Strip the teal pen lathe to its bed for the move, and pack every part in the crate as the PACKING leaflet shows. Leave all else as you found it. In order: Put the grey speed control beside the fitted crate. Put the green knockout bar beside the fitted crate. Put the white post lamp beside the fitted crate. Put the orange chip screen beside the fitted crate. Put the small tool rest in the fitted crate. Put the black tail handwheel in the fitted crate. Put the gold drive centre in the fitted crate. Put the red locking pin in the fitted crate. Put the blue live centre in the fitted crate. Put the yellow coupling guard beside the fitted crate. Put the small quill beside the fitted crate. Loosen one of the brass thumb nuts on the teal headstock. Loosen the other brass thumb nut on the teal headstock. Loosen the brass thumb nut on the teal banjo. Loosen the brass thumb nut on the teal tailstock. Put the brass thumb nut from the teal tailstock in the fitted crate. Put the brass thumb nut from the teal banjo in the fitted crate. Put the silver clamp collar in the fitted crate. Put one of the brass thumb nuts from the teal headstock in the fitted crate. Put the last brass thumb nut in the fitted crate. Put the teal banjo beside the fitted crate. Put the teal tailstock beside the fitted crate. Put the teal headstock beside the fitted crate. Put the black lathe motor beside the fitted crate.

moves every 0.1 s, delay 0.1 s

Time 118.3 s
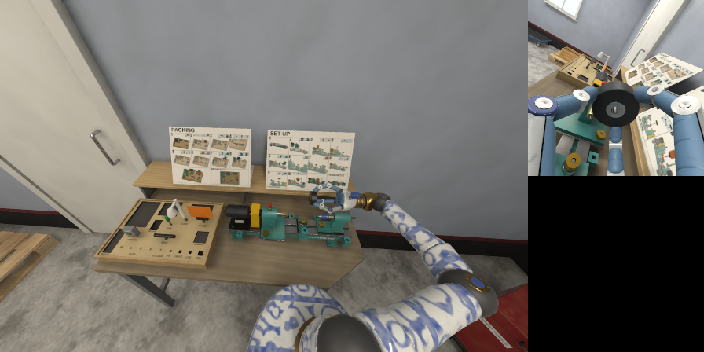C542 R553638368400499507507500600049t500468646i527516646m469517646e622625284 E504542

R501500499 B500536500
B500528500
B500518500
B500509500
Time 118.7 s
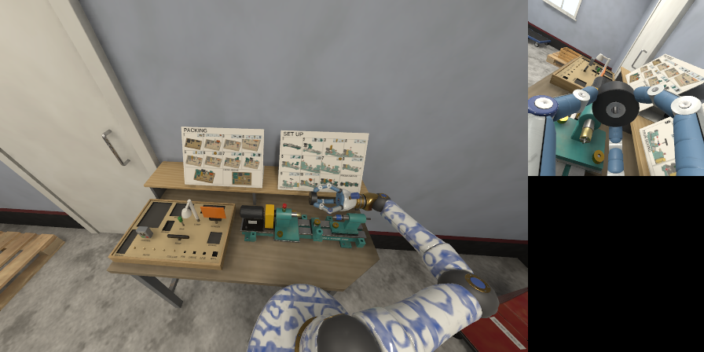C542 R553638368400499507507500600049t500468646i527516646m469517646e623625284 E504542

hold
hold
hold
hold
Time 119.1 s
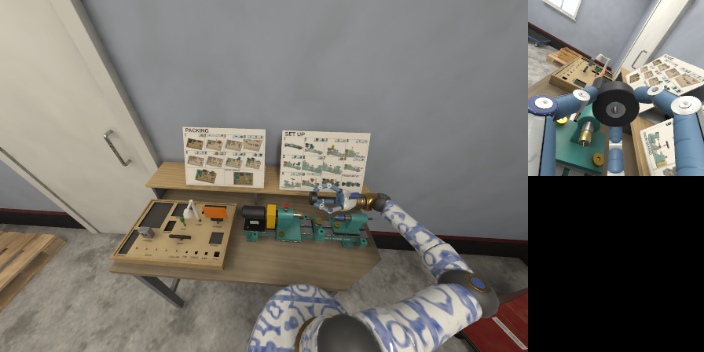C542 R553638368400499507507500600049t500468646i527516646m469517646e622625284 E504542

hold
hold
Rt499517494i483490493m524486490
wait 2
R500500498
R498500489500500498500
R494500478501500495500
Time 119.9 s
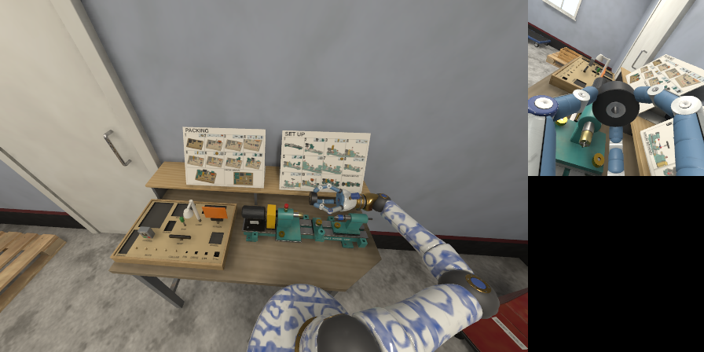C542 R553638367400499507507500600049t500468646i527516646m469518646e622625283 E504542

R484503469502500489500
R473507465502499484500
R462512473502498481500
R454515484503498479500e496464502
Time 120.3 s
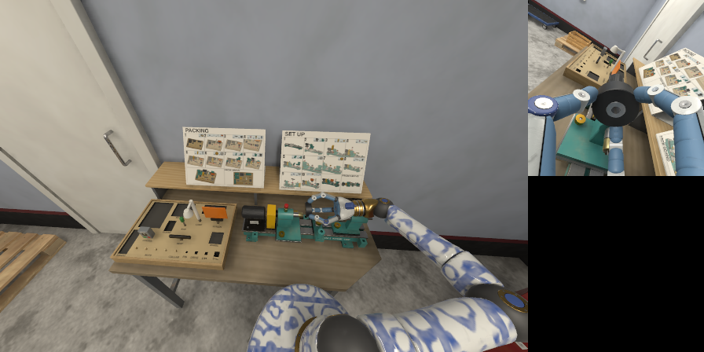C542 R542642354402520507506495600049t500468646i527516646m469518646e624612273 E504542

R449516493503498478500
R449516495503498479500
R448517496503498479500
R447517497503498479500
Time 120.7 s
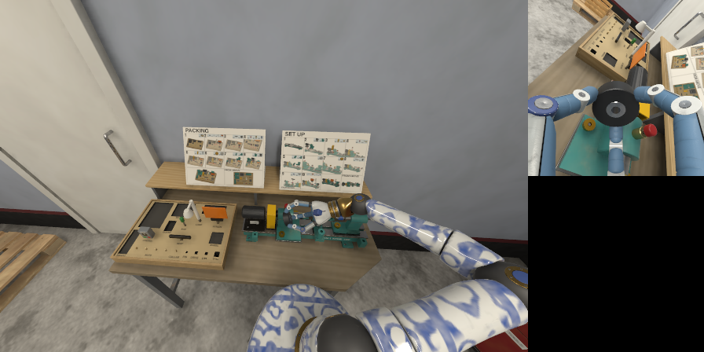C542 R524649351411545506502490600049t500468646i527516646m469518646e621600279 E504542

R446517497502498479500
R446516497502497479500
R446517497502497479500
R445517497502497479500
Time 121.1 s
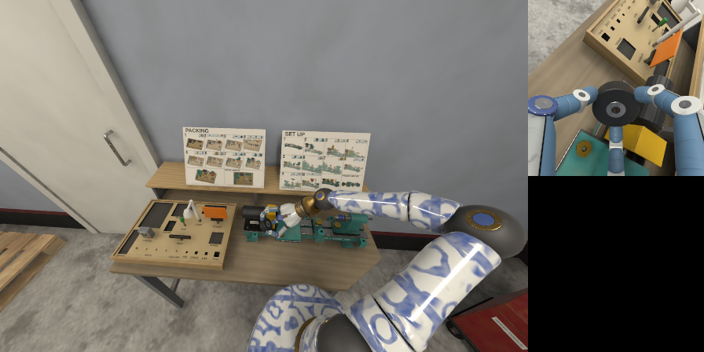C542 R502658349429570504494488599049t500468646i527516646m469518646e603577296 E504542

R446517496502497479500
R446516496502496479500
R446515496501496479500e402477516
R445515496501496479500t499517494i483491494e406490511
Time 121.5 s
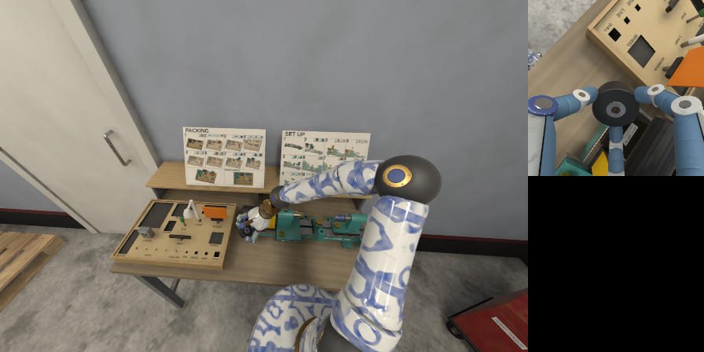C542 R481666347453588502485489598049t500468646i527516646m470518646e566559310 E504542

R446516496501496479500e412501508
R446517497501496479500e418513507
R448520500501496479500
R452523504500496481500
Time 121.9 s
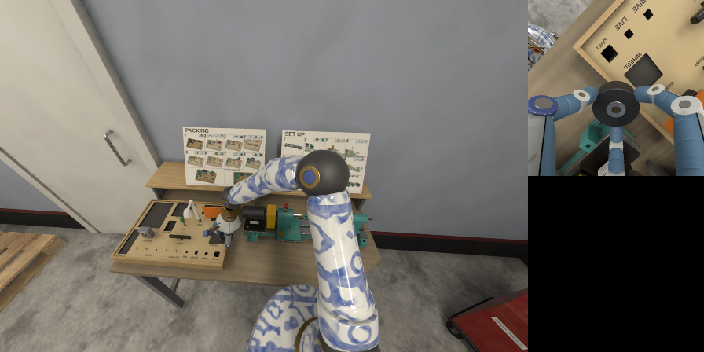C542 R459674346482598501476495597050t500468646i528516646m470518646e529559315 E504542

R463525512500497485500
R477526520501498490500
R489520520501499495500t499517494m523484489
R497514516500500498500
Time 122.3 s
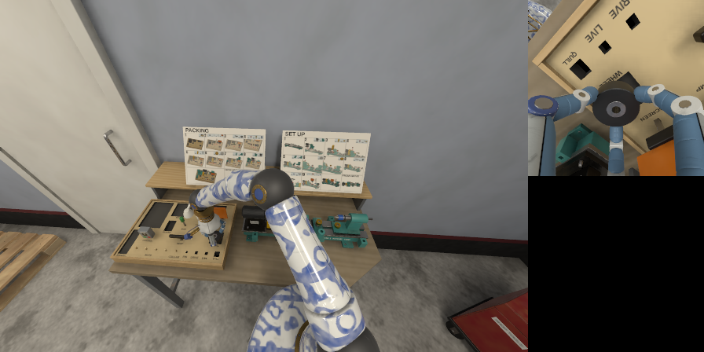C542 R446685353502600500471500596050t500468646i528516646m470518646e504577320 E504542

R500507509
Rt499517494i482492493m522485490
hold
R501499500
hold
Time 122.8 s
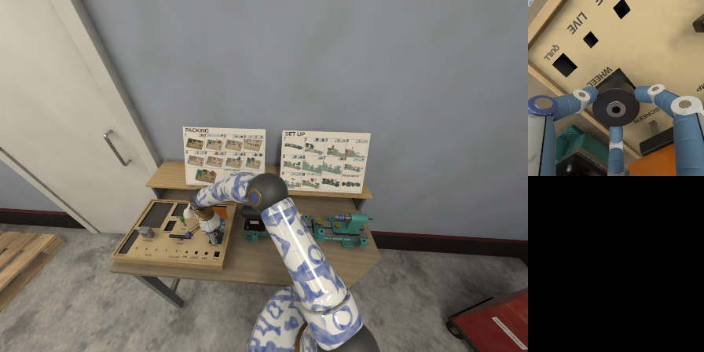C542 R446687355502600500472500596050t500468646i528516646m470518646e504579322 E504542

hold
hold
R501499500
hold
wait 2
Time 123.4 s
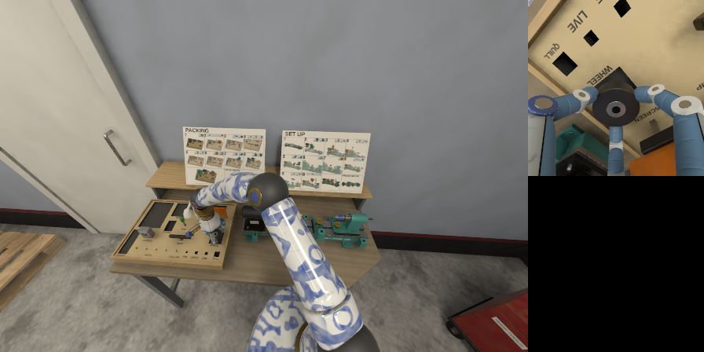C542 R446687355502600500472500596050t500468646i528516646m470518646e504579322 E504542

R500503500501500502500
R500506499501499503500
R500505499501499502500
hold
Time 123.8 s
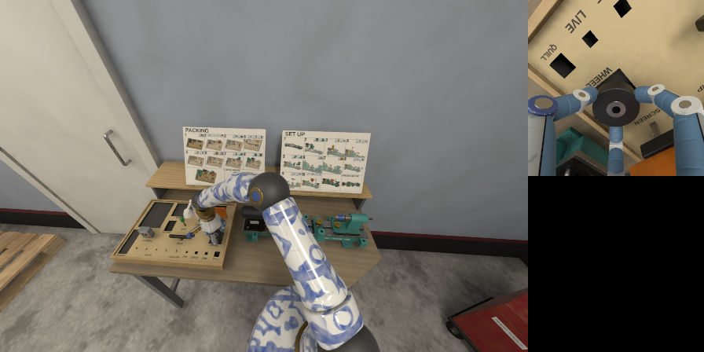C542 R446688355500600501471499596050t500468646i528516646m470518646e504579322 E504542

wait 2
R501500500
R500501500
R500502500
R500504500
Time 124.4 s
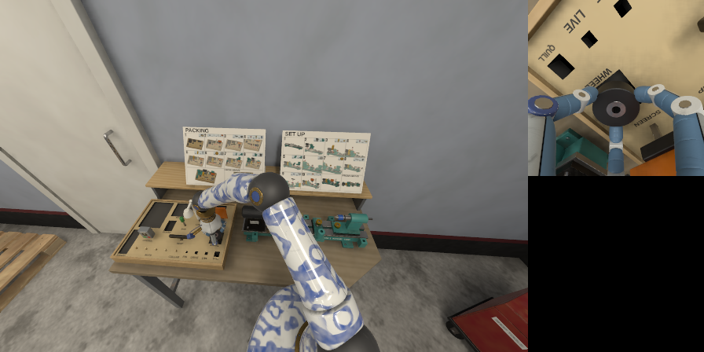C542 R446689355499600502471498596050t500468646i528516646m470518646e504579322 E504542

R500504500
R500504500
R500503500
R500503500
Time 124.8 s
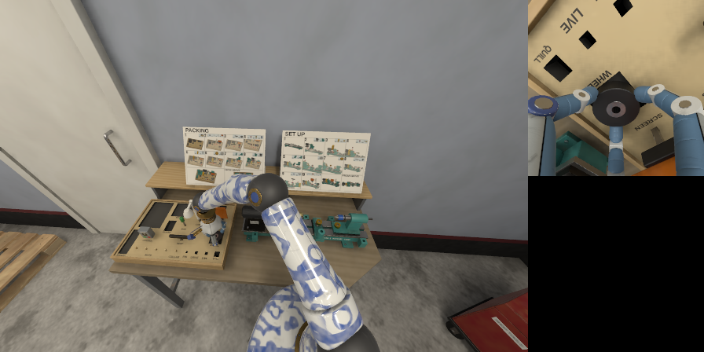C542 R446691355499600502471498596050t500468646i528516646m470518646e504580322 E504542

R500502499
hold
hold
Rt499517494i482492493m521484490
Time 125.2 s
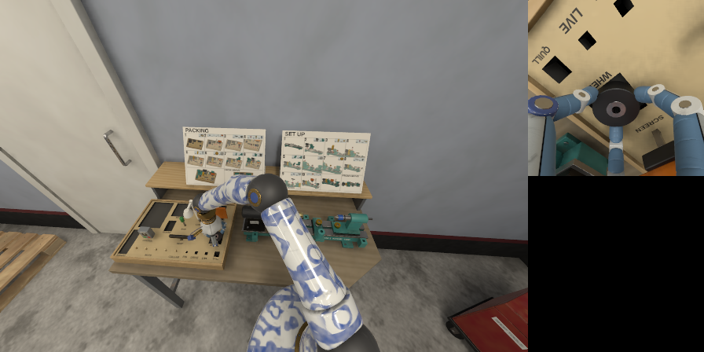C542 R446692355499600502471498596049t500468646i528516646m470518646e503581322 E504542

Rt499513496i486494495m516488494
Rt500504499i495498499m506496499
Rt500499500i501500500m500501500
Rt500499500m500501500
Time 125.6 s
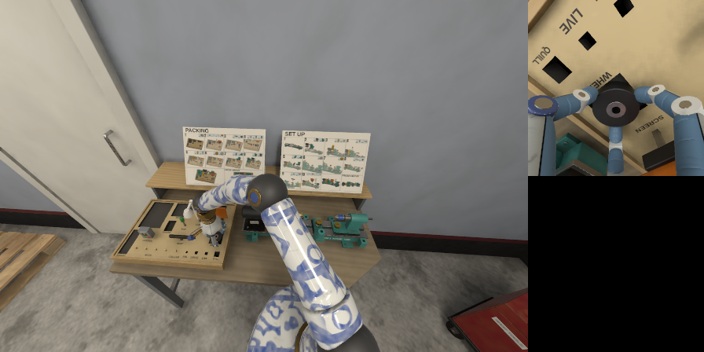C542 R446692355499600502471498596051t500468646i528517646m469518646e503581323 E504542

Rt500498500i502501500m499501500
Rt500498500i502501500m499501500
Rt500493500i506503500m496502500
Rt500491500i506503500m494503500
Rt500491500i505503500m496502500
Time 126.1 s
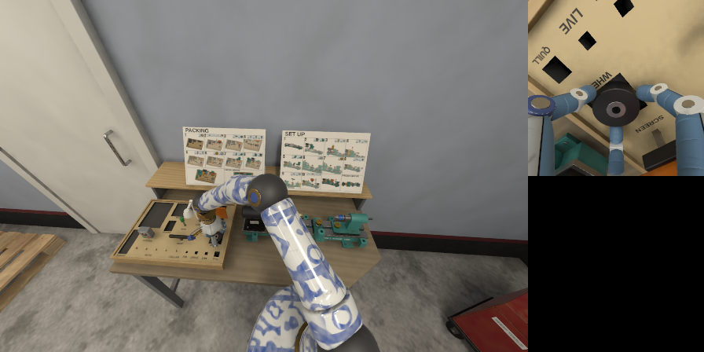C542 R446692355499600502471498596058t500464646i531518646m467520647e503581322 E504542

Rt500493500m499500500
hold
hold
hold
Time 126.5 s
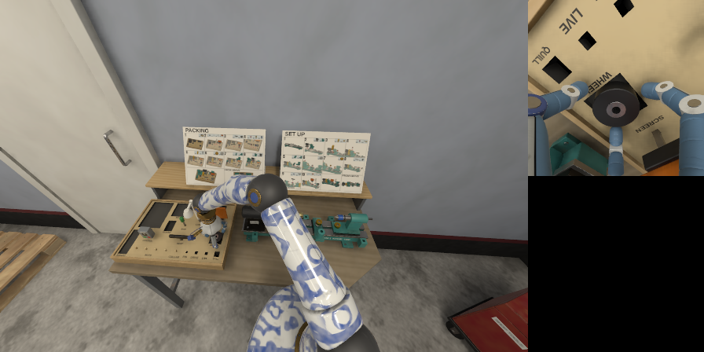C542 R446692355499600502471498596070t500455646i536521646m463521647e503581322 E504542

R500489499t500500501
R500476497t500501501
R500464488500501502500t500503500
R501459479500501504500i498499500m502499500
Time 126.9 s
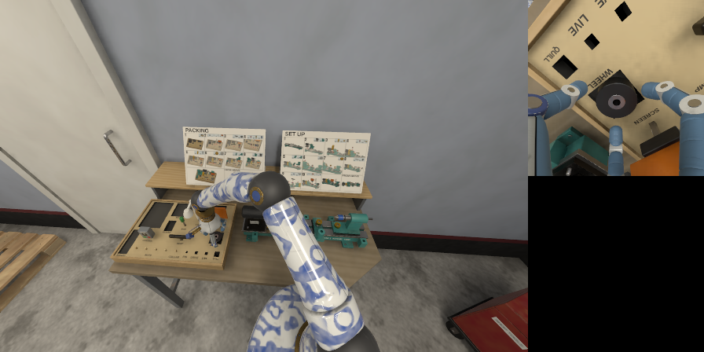C542 R446685354499600502471498596070t500455647i536521646m463521647e505578321 E504542

R504455473500502506500t500507500i496498500m504498500e523462481
R511457473499503507500t500510500m504498500e530462479
R527464482498503510500t500505500i496498500m504497500e542464481
R543474493498504512500t500505500i496497500m504497500e553469484
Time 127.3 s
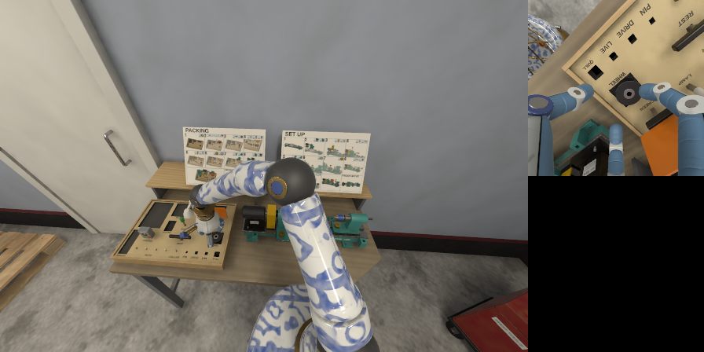C542 R449667343489599502474495597059t500464647i533519646m467519647e514562313 E504542

R552483503498504513500t500501500i499499500m501499500
R555490509497504514500t500506499i495497499m506497499
R556492512497504514500t500501500i498499500m502499500
R557492512497504513500t500505499i494496499m507496499
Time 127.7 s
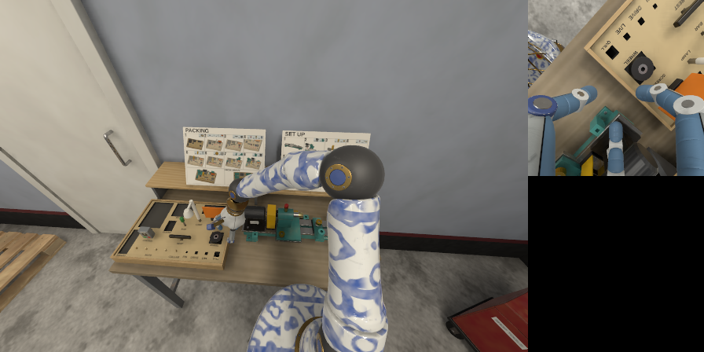C542 R470661345470595501482493598050t500468646i529517646m471517646e537551307 E504542

R557493511498504513500t500499500i500500501m500500501
R556493511498504513500m499501500e567511491
R556493511497504513500e568517489
R557493511497504514500i501501500
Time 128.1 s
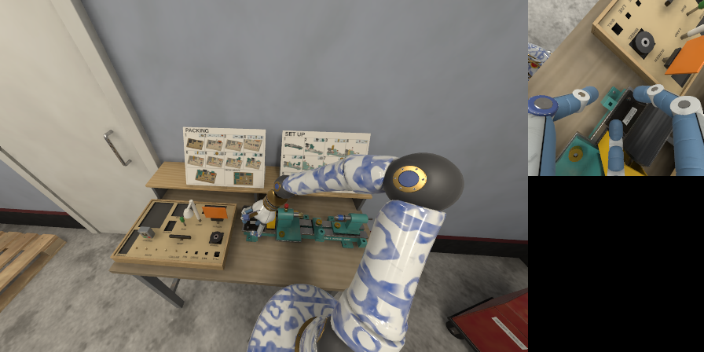C542 R495657350450587500490494599048t500468646i528516647m472516646e571554301 E504542

R557493511498504514500
R557493511498504513500
R556493510497504513500
R555494510497504513500
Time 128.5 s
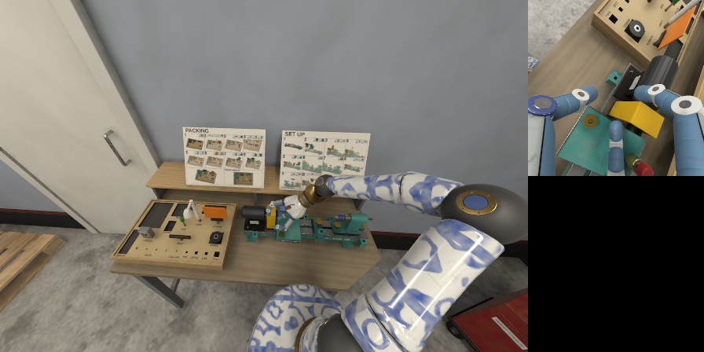C542 R515653354435576501496495600049t500467646i528516647m472517646e590562295 E504542

R556494511498504513500
R554495511498504513500
R552502515498504513500
R547510521498503511500e523541502
